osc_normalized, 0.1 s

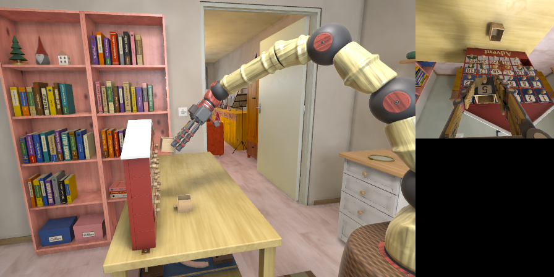R 607 -508 261, 68 11 -73, -15 99 1, 49. Base. Camera 650 369 448, -19 -96 -19, -98 20 -2

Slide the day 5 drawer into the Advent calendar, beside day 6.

[0.018, -0.001, 0.000, 0.000, 0.000, 0.000, 0.34, 0.000, 0.000, 0.000]
